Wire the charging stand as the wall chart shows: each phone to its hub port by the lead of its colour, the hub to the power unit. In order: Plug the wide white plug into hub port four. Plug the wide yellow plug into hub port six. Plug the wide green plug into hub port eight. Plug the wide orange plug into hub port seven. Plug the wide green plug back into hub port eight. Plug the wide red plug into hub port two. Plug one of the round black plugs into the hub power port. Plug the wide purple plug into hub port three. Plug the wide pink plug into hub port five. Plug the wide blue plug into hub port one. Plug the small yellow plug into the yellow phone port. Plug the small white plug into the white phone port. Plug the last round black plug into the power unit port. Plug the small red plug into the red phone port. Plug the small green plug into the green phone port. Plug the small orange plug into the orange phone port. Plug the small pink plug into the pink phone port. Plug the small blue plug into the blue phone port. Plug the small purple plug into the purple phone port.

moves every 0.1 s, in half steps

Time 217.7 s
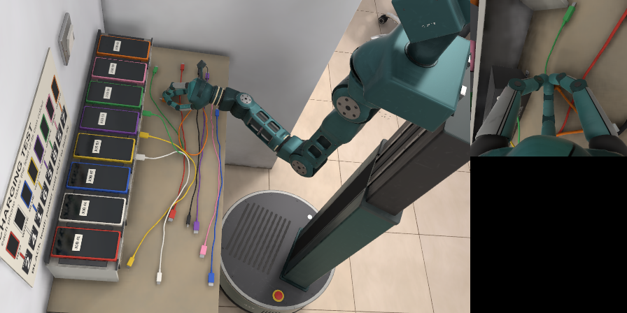C560 R493801463417552518551585488000t500492653i507504653m495503651e599782407

hold
Rt500503498i495497497
hold
Rt500502498
Ri496498497m500500501
R500510500m499500500
R500504500
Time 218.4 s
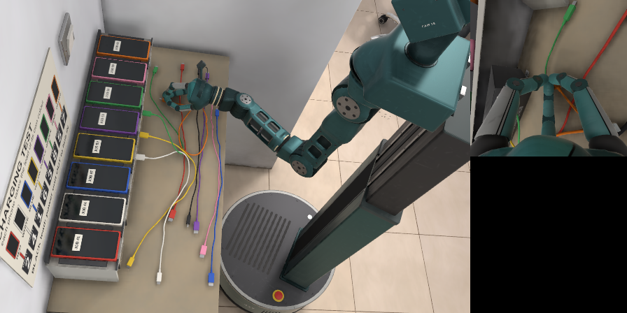C560 R493801463417552518551585488000t500491652i508504653m495503650e599782407

R499498497505500496500
R499492497515500495500
R499488494524500496500
R498488492531500496500
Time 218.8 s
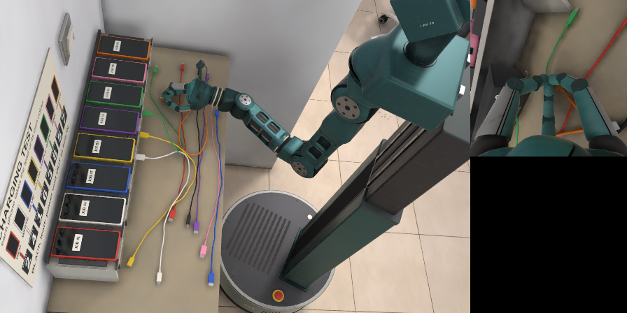C560 R493800463418552523553585496000t500491651i507504652m493504651e600782406

R498492492535500497500t500498501i499500501m497502502
R500496493535498497500
R500500496527498496500
Rt500501500m500500501
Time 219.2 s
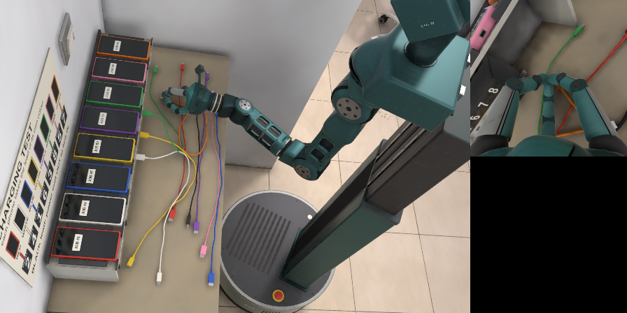C560 R493799462419548535555582517003t500490652i507504653m490506653e601782404

Ri498499499m502499500
Rt500502500m503498500
Rt500497500m504498499
Rt500500499i497498498m502499498
Rt500504497i492495495m507496495
R501500503t500510495i487492491m511493492
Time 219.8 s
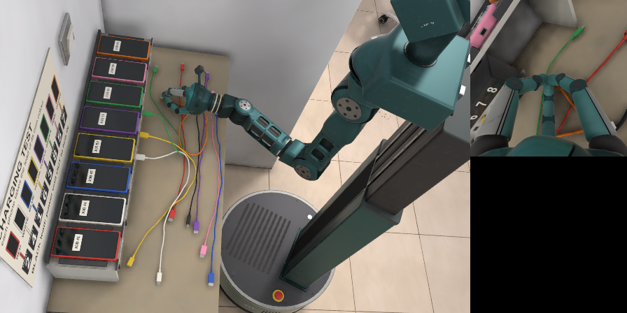C560 R493799462419548535556581518000t500491651i506503652m493504652e601782404

R502502508t500510495i486492491m513493492
R502504511t500503499i494497497m504497498
R502508508t500501500i497498498m502499499
R502510504t500500501i500500501m501500501
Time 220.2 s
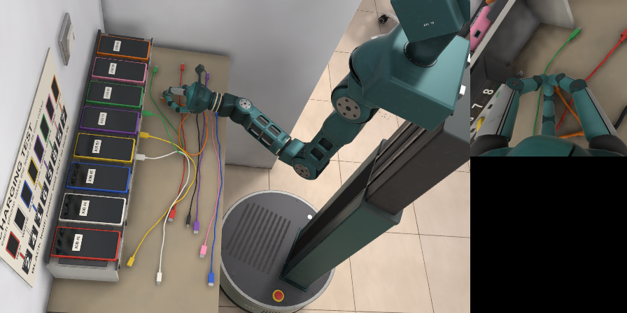C560 R493800464419548535556581517000t500491652i506503652m493504652e601782405

R500510500t500501501
R498508499
R498508496t500503500i498499499
R499508494t500501499i496497497m500500499
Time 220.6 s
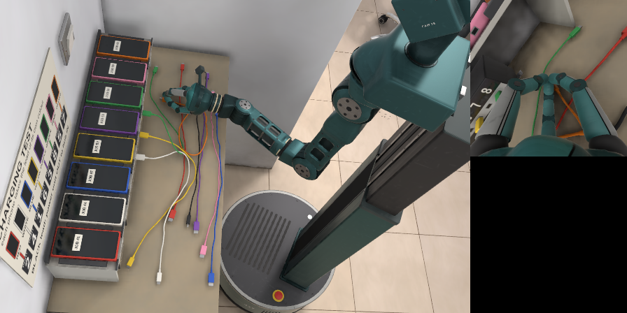C560 R493800463419547535555581518000t500491653i508505654m495503652e601782405

R498506492t500503498i494496496m502499498
R497506491
R498506489
R498508489
